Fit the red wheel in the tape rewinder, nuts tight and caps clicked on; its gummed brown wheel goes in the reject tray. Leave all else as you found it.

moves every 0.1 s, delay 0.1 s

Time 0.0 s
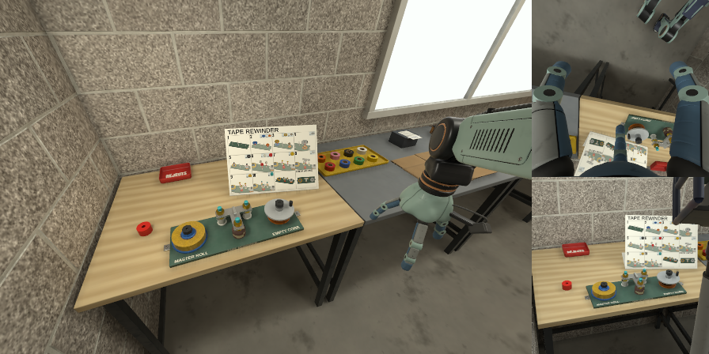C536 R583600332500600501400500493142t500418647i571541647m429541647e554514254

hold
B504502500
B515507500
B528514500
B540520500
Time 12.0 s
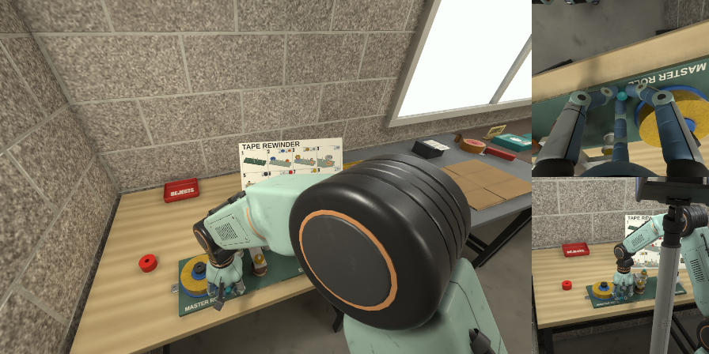C536 R473649325500600500411500546013t500487647i514509647m488507646e521531279

Rt500488500i509505500m493504500
Rt500489500i509504500
R500500500t500493500
R500494500t500498500i501500501m499500501
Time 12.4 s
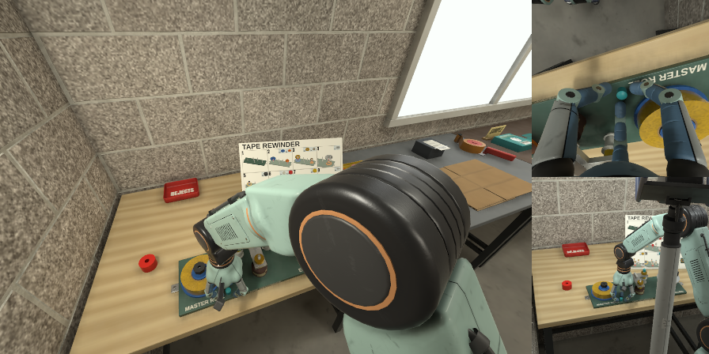C536 R473649325500600500411500546031t500476646i522513646m481511646e521531279

R500485500t500504499i496498499m503498499
R500471500t500509498i490494497m508495497
R500459500t500503500i496498500m499500500
R500453501500499500500i498499500m501500500
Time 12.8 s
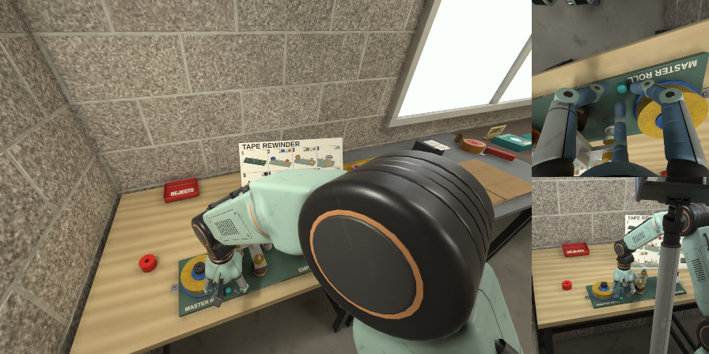C536 R473642325500600500411500546027t500477645i520511645m483509645e523528276

R501453503500497500500t500503499i495498498m504498498
R508461511500495499500t500500501i499500500m500501500
R515472521500492499500i502501502m496502502
R522484532499488500500
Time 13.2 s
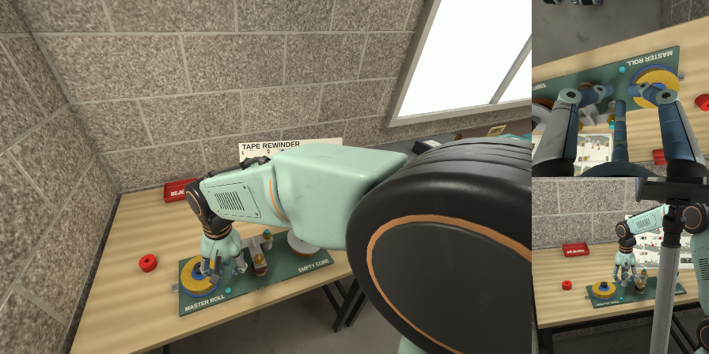C535 R475622327500600500409500542020t500480645i516509644m486508644e529523271

R527493539499486500500
R529497541500486500500i501501500
R530498541501486500500
R530500541501486500500
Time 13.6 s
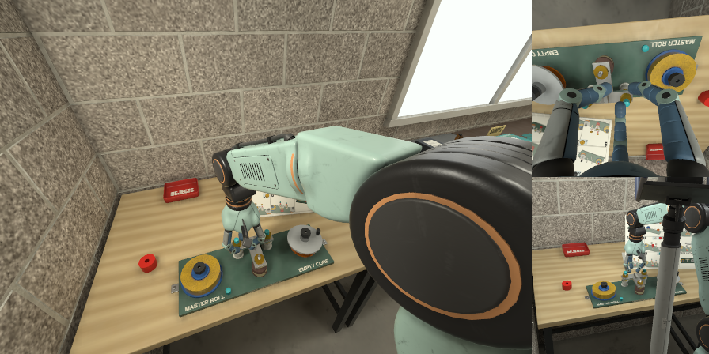C536 R487617345500600500402500521028t500478647i519511647m481511647e532526278

R529503539500486500500
R523512533500488499500
R517522524501490499500
R509527512501494500500
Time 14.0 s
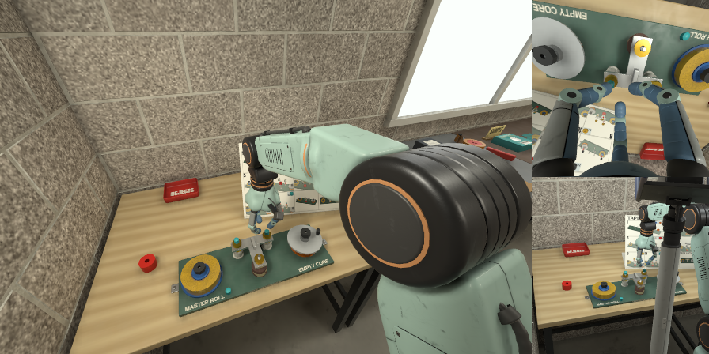C536 R498621361500600499400500501028t500478647i519511647m481511647e533533287

R503526504501497500500
R501520500
R500513499
R500505500500500500500
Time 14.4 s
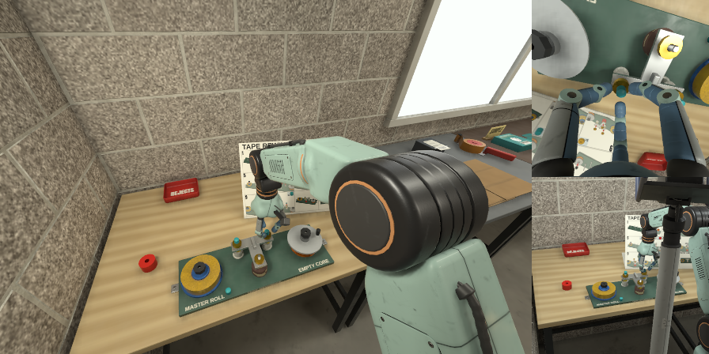C536 R500630363500600500400500497028t500478647i519511647m481511647e532535289

R500501500
hold
hold
Rt500505500i496497500m505497500
hold
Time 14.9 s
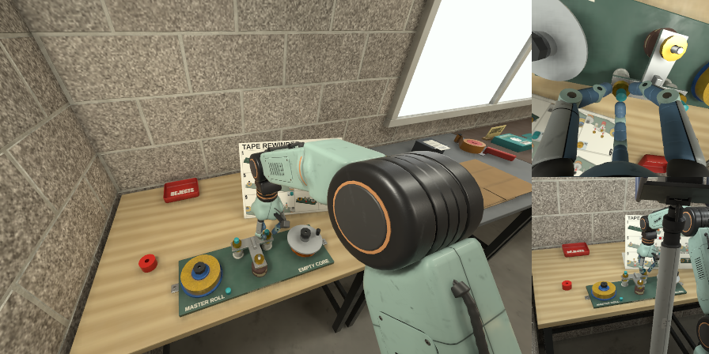C536 R500631363500600500400500497028t500478647i519511647m481511647e532536290

Rt500505500i496497500m505497500
Rt500505500i496498500m505497500
Rt500505500i496498500m505497500
Rt500505500i495498500m505497500
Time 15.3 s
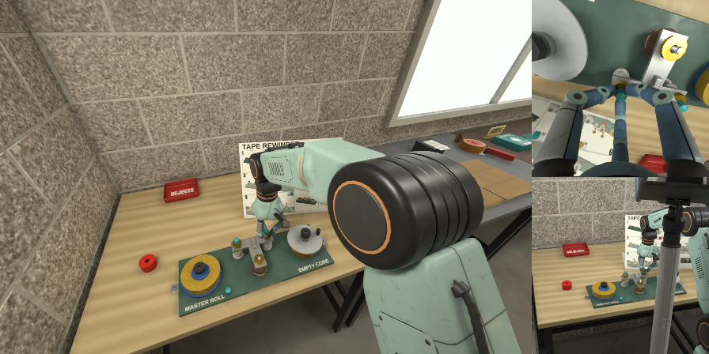C536 R500631363500600500400500497015t500485647i515508647m487507647e532535290

Rt500505500i498499500
Rt500505497i493496496m508495495
Rt500515491i480489487m520488486
Rt500523485i471483477m530483475
Rt500524484i469482475m531482474
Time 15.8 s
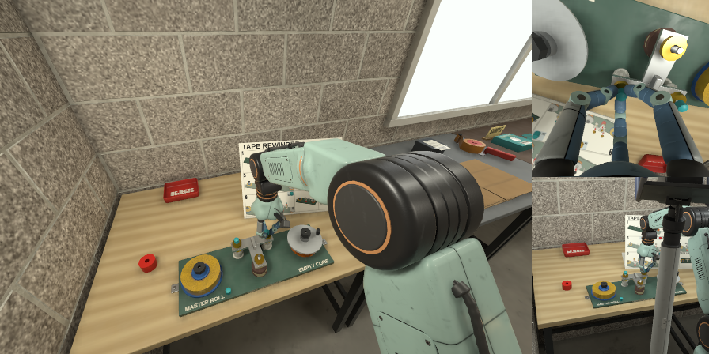C536 R500631363500600500400500497010t500488646i513507646m489506647e532536290

hold
Ri470483476
R500497500
R500496500
R500494500
R500492500
R500491500
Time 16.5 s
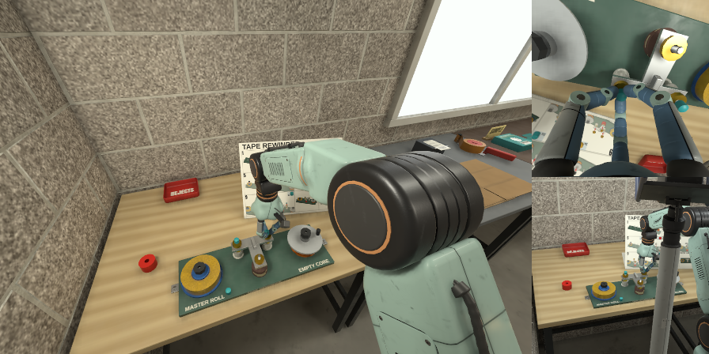C536 R500631363500600500400500497008t500489646i512507646m490506646e532535290

R500495500
R500496500
R500495500
R500494500
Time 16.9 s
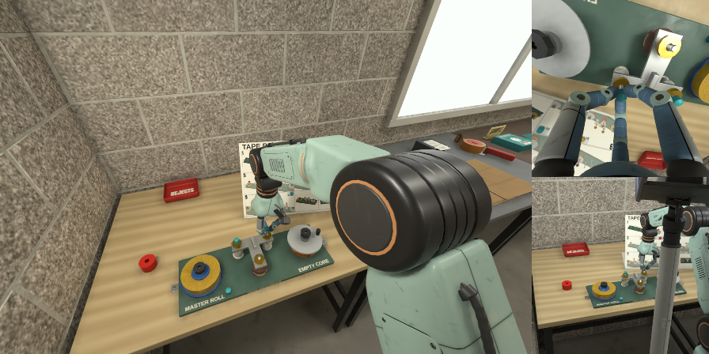C536 R500627363500600500400500497008t500489645i512507646m490506646e533534289

R500494500
R500494500
R500494500
R500494500
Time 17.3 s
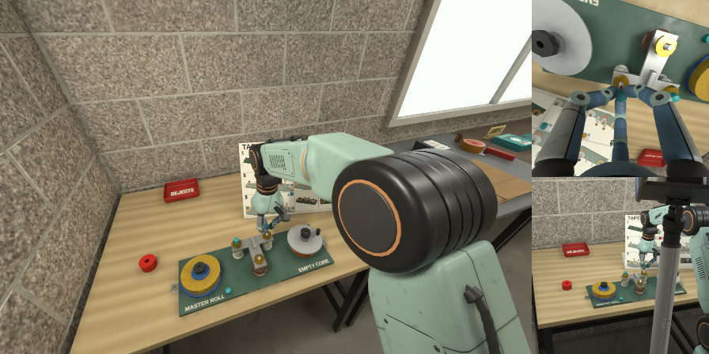C536 R500625363500600500400500497008t500489645i512507646m490506646e533534288

R500496500
hold
hold
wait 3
R506499494t500518489i474486481m526485480
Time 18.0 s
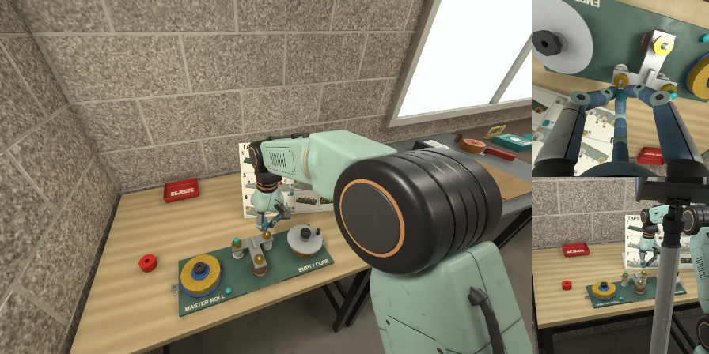C536 R500623363500600500400500497008t500489645i512507646m490506646e533534288

R513497486t500515491i478488485m522487484
R524495476t500513493i481489487m520489487
R532495468t500512494i483490489m518490489
R535499463t500511495i484491491m516491490
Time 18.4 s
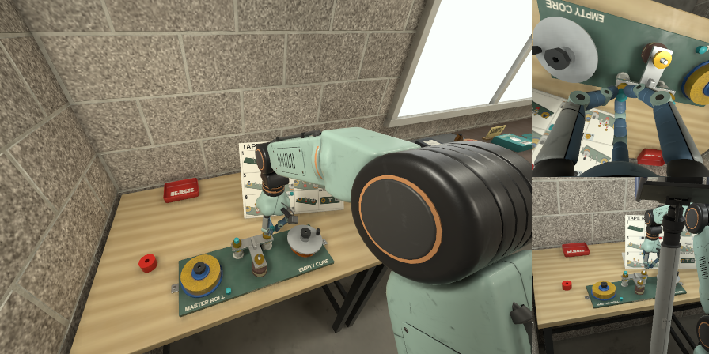C536 R506622357500600500400500497009t500488646i512507646m490506646e537528282

R534505465t500510495i485492491m515492491
R524516475i486493492
R513528486t500510495m514493492
R506540495i487493492
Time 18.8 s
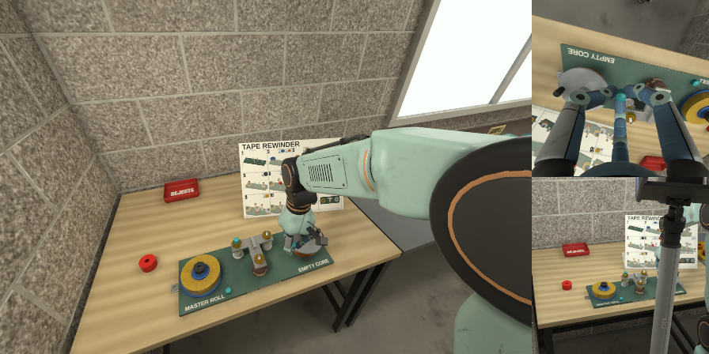C535 R520627343500600500400500497009t500487646i512507646m489506647e543521272

R502546499t500509495i487493493m513493492
R500539500
R499530499i488493493
R499518499t500509496m513494493
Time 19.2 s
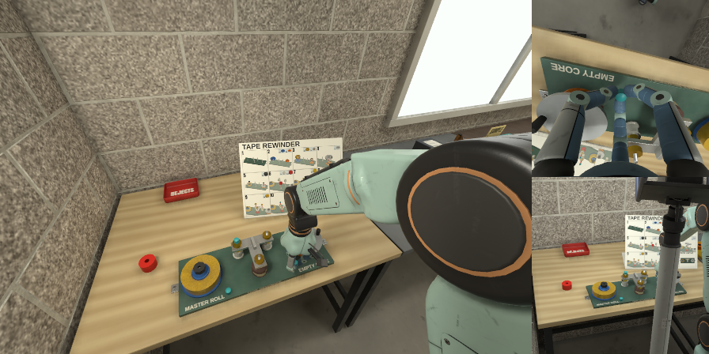C536 R521645342500600500400500497010t500487646i512507646m489506647e541526280

R500510500
R500504500i488494493
hold
R500500500
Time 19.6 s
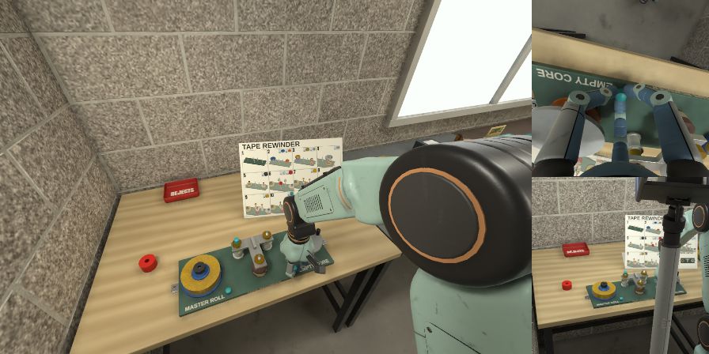C536 R521649342500600500400500497010t500487646i512507646m489506647e541527282

hold
Rt500507497i491495495m509495495
Rt500502499i497498499m503498499
Rt500499500i501500500m499500500
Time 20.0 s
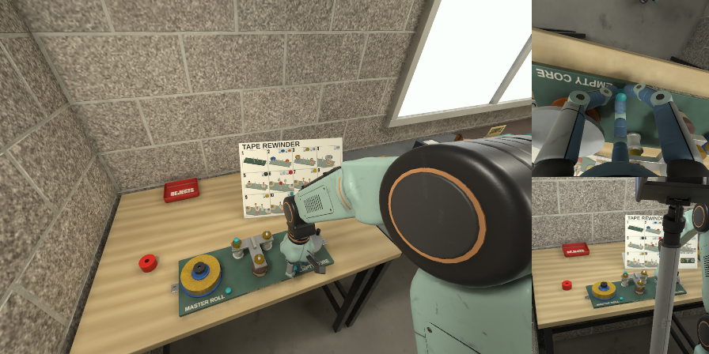C536 R521649342500600500400500497010t500487646i513507646m489506647e541527282

Rt500497500i502502500m497502500
Rt500495500i504503500m495503500
Rt500491500i507505500m491505500
Rt500493500i505503500
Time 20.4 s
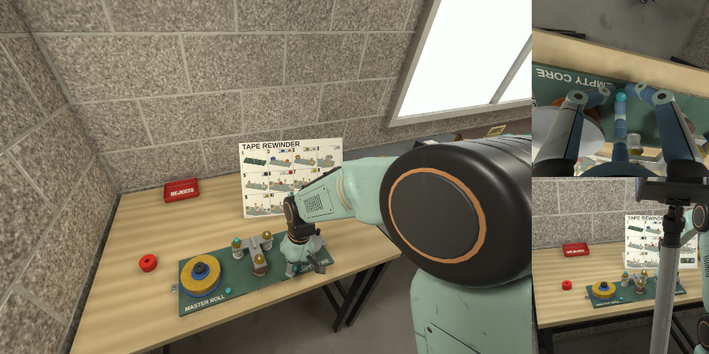C536 R521649342500600500400500497018t500483647i516509646m486508647e541527282

Rt500496500m493504500
R500499500m496503500
R500493500m497502500
R500485500m501500500
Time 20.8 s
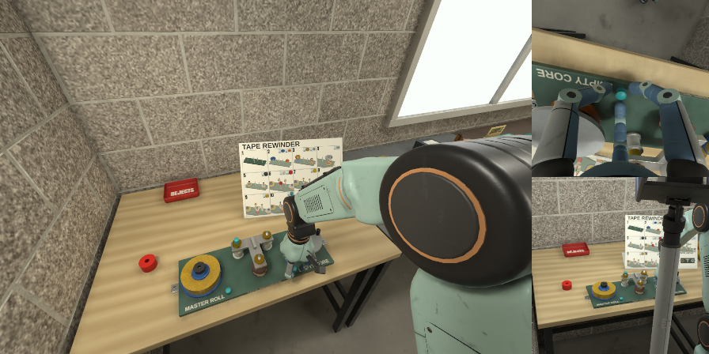C536 R521649342500600500400500497030t500477647i520511646m479512646e541527282

R500471500m502499500
R500459500
R499454500500502500500
R496453502500506500500
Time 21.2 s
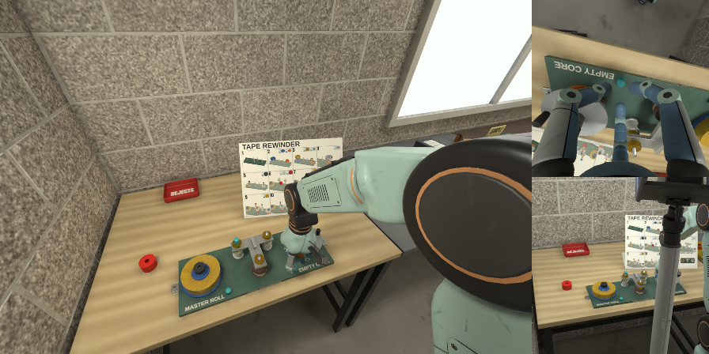C536 R521634342500600500400500497030t500477647i520511646m480512646e543521273

R487462505500513500500
R475473508499521500500
R463485512499528500500
R455493514500533500500
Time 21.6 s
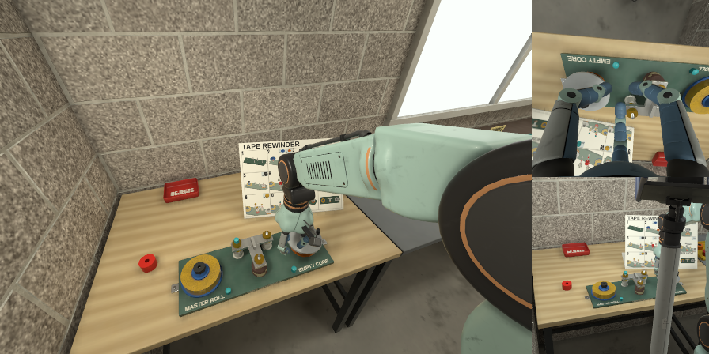C535 R515619343500600500401500516029t500477647i520511646m480512646e543520270

R452497514500534500500
R451498514500534500500
R452500515501535500500
R454503514501534500500
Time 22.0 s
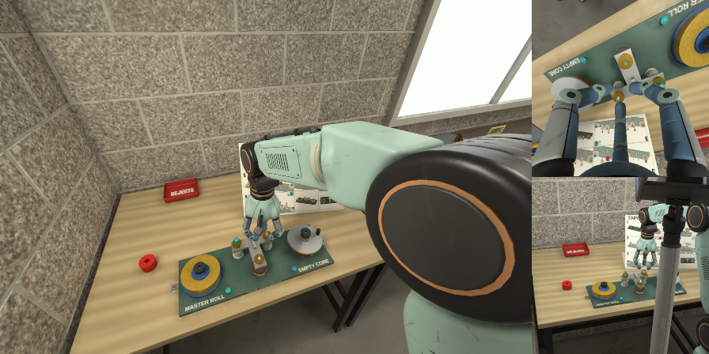C536 R492617350501600500426501567029t500477647i520511646m480512646e531528280

R461513511500530501500
R472523508500523501500
R485526505501515501500
R495526502501508501500
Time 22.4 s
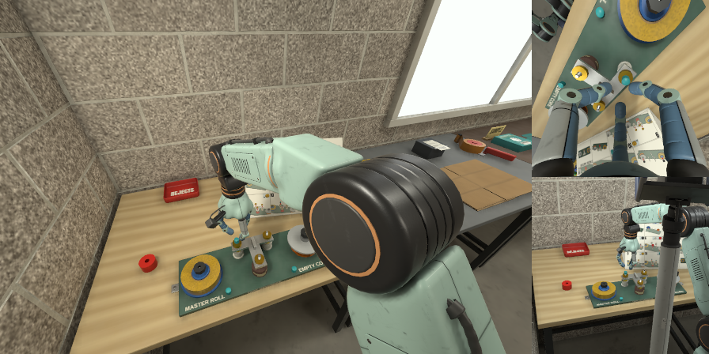C536 R478622354501600499456501590029t500477647i520511646m480512646e524535286

R500520500
R501513500
R501506500500500500500
hold
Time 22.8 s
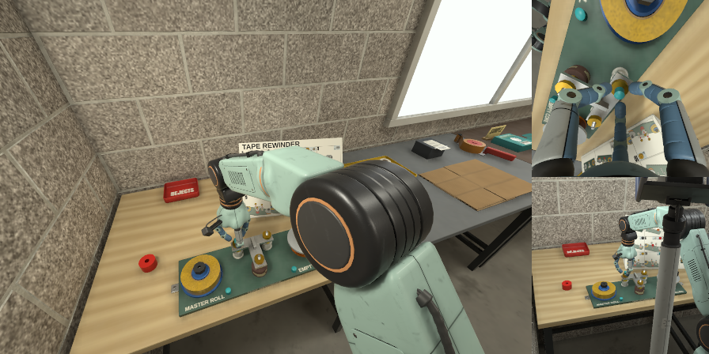C536 R476631355500600500463500593029t500477647i520511646m480512646e522538288

hold
Rt500505500i496498500m504498500
hold
Rt500505500i496498500m504498500
Rt500505500i496498500m504497500
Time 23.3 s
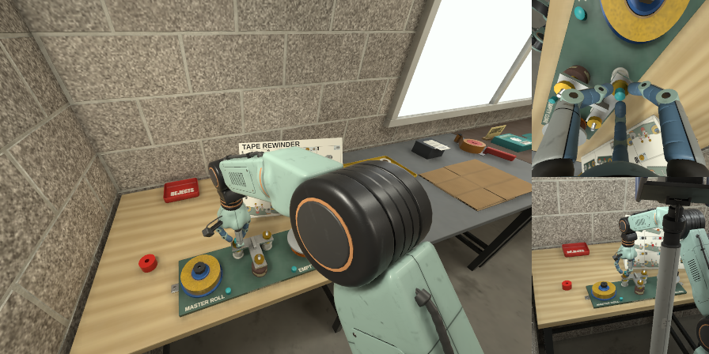C536 R477631355500600500463500593024t500481647i518510647m483510647e522538288

Rt500505500i496498500m504497500
Rt500505500i496498500m504497500
Rt500500499i496498500m505498500
Rt500499499i499500500m505498500
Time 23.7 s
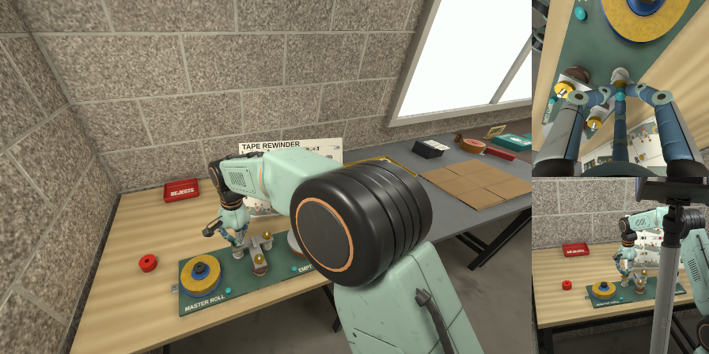C535 R477631355500600500463500593014t500485647i513508647m487507647e522538288

Rm505497500
Rt500507497i493496496m506496496
Rt500517492i481489488m517490488
Rt500521490i476486484m522487483
Ri478486485
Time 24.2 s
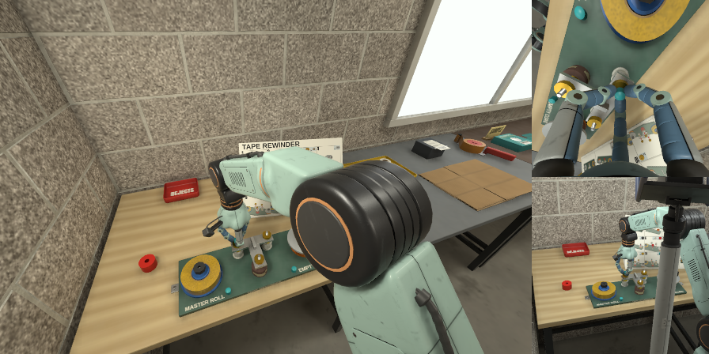C536 R477631355500600500463500593010t500486646i512507646m491505646e522538288

Rm520487485
Ri480485485
R499498500
R499497500
R499495500t500520489i479484484m521486484
R499494500t500523487i476482481m524485481
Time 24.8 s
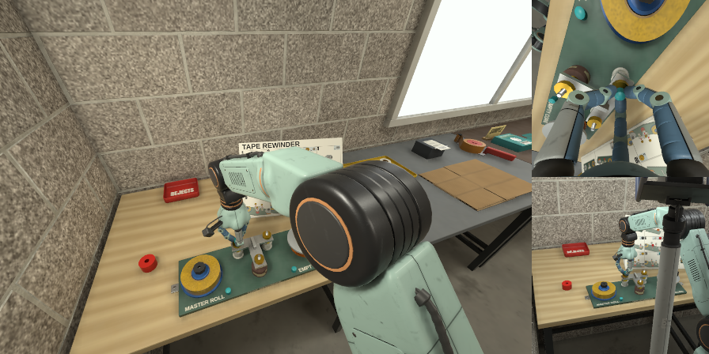C536 R477631355500600500463500593008t500486647i510508646m491506646e522538288

R499492500t500525484i473481477m526483477
R500493499t500526483i473480476m527483476
R500494500m526483477
R500495500m526484478
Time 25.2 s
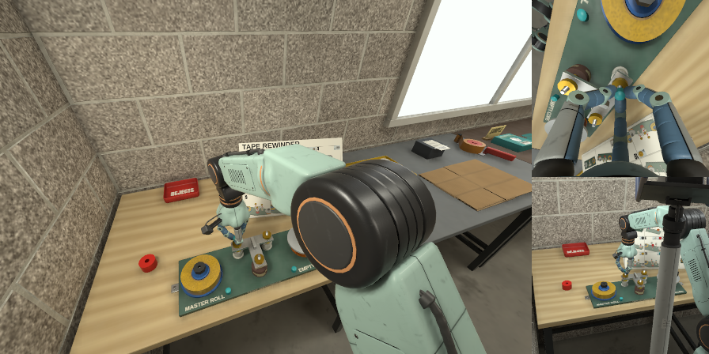C535 R476629355500600500463500593007t500486646i510507646m492505645e522537288

R500494500
R500494500
R500494500
R500494500i473479476m525483478
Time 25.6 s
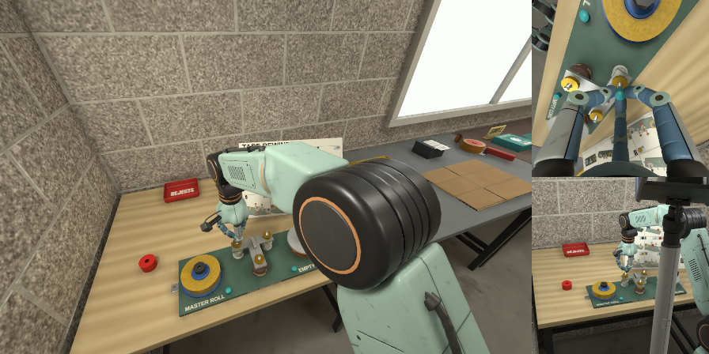C536 R476626355500600500463500593007t500486646i510507646m493505645e523537287

R500494500
R500495500
hold
Ri474478476m525483479
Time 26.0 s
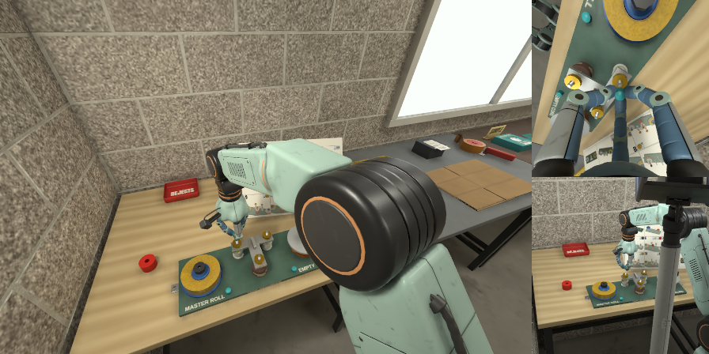C536 R476623355500600500463500593007t500486646i510507646m492505645e523536286

hold
hold
hold
R493498502t500522487i478481482m519486485
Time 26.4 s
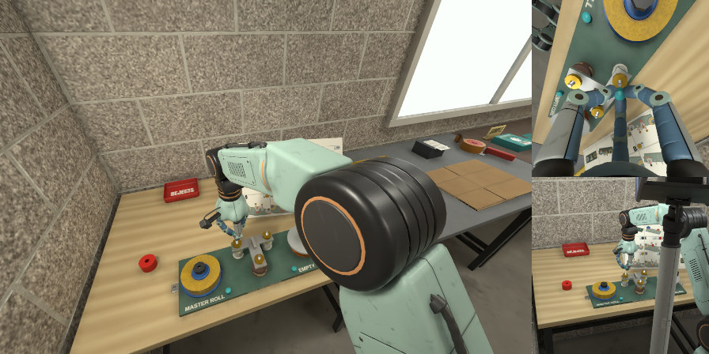C536 R476623355500600500463500593007t500486646i511507646m493505645e523536286

R485497504t500519489i482483486m515488489
R476500506t500517491i485484488m512490491
R472506506500499500500t500516492i487486490m510491493
R479520505t500515492i488487491m509493494
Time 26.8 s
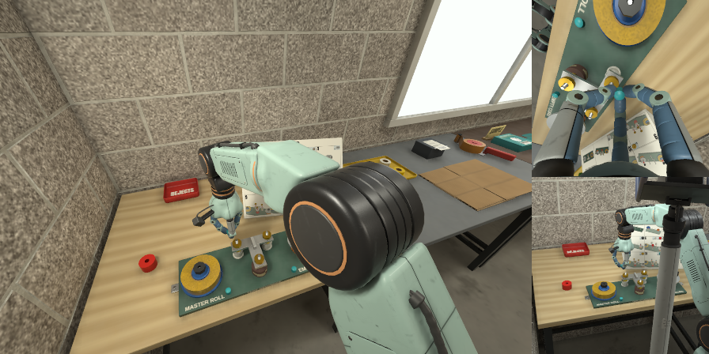C536 R469623357500600500463500593008t500485647i512506646m492504645e517542290

R490534502t500515493i489488492m507493495
R497541500t500514493m507494496
R500542500i489489493m506494496
R500535500i490489493
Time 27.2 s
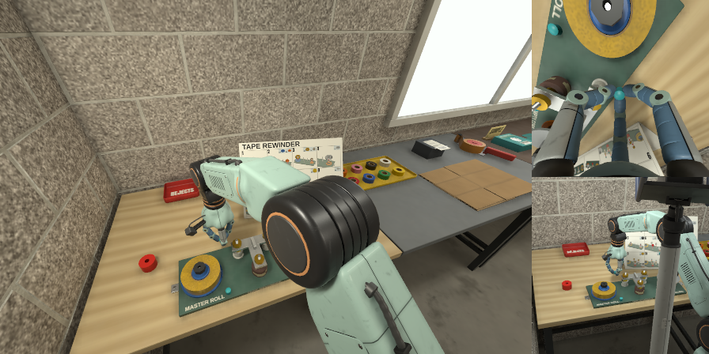C536 R464638357500600500462501592009t500485647i512505646m491504645e513548293

R500525500t501513493m506494496
R501516499
R501509500t501513494i490490493m505495497
R500504500
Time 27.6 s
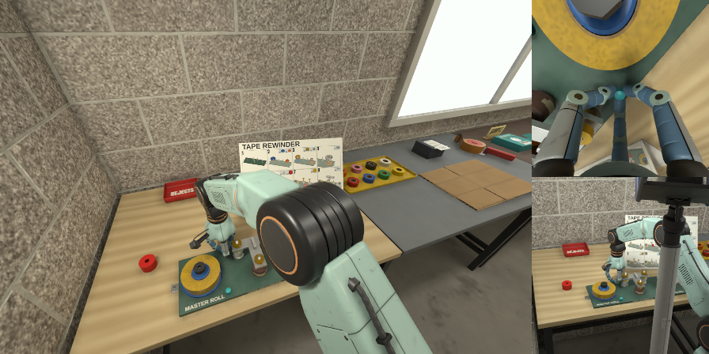C536 R464648357500600500462500592010t500485647i512506646m491504646e513550295

hold
hold
Rt500506497i495495497m503497498
Rt500499500i499500500m501500500
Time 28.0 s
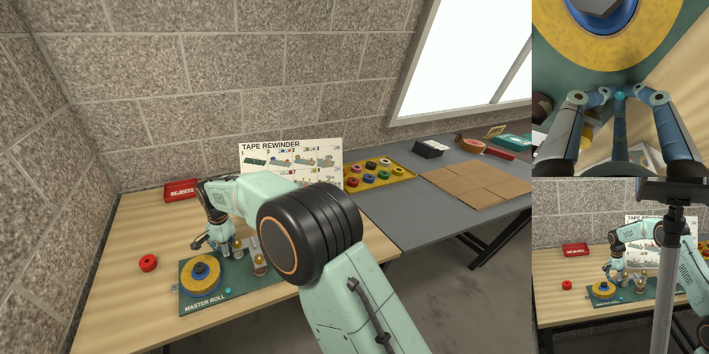C535 R464648357500600500462500592010t500485647i512506646m491505646e512551295

Rt500498500i502501500m498501500
Rt500496500i504502500m496502500
Rt500490500i510505500m488506500
Rt500486500i513507500m487508500
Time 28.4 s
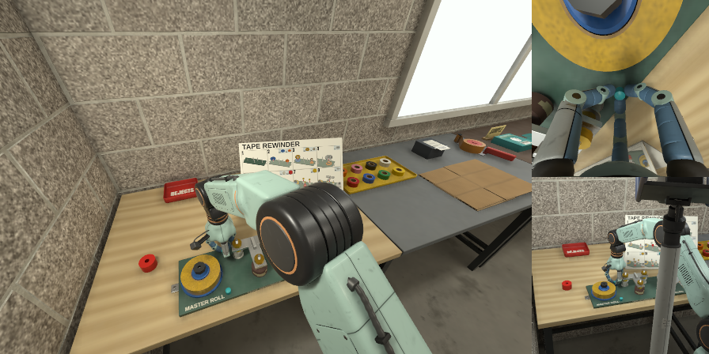C536 R464648358500600500462500592015t500483646i514508646m488506646e512551295

Rt500486500i513508500
Rt500489500i510506500m492505500
Ri507505501m495504501
Rt500500499i500501500m501500500
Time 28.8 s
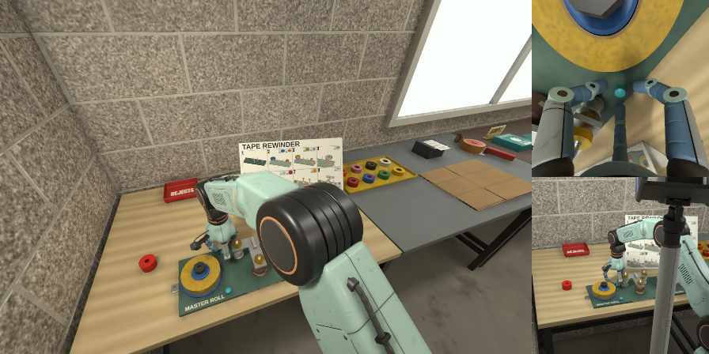C536 R464649357500600500462500593045t500466646i527515646m476514646e512551295

Rt500508499i492496499m507496499
Rt500512498i487493497m512493496
Rt500511498i487493496m512493496
Rt500508498i490494496
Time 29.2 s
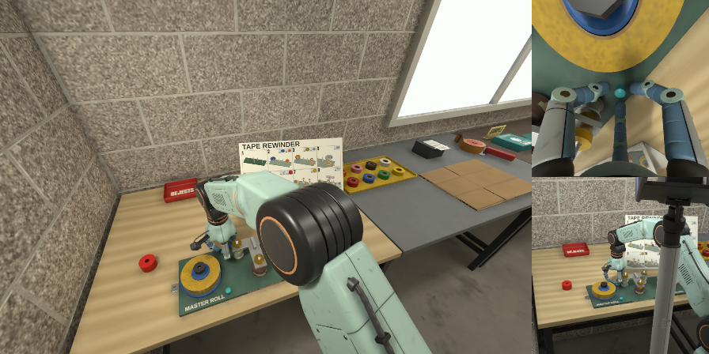C536 R464649357500600500462500592027t500475645i519511644m484509644e513551295

R500496500t500496502i506504503m491505503
R500488500i509505504
R500475500
R499461501m495503502
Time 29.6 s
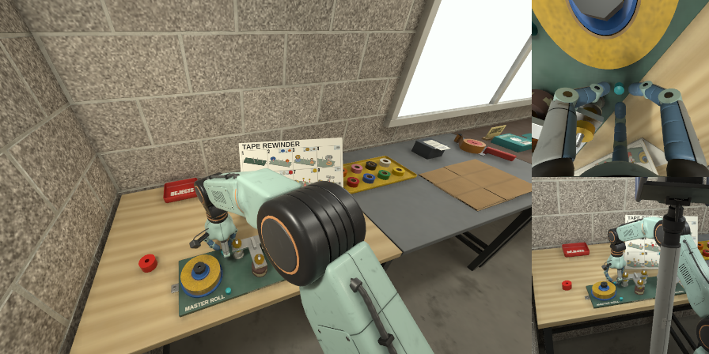C536 R464645357500600500462500592033t500474646i521512646m480512645e513550294

R500454501500505500500
R501456500500514500500
R503467499500527500500
R506479499500540499500
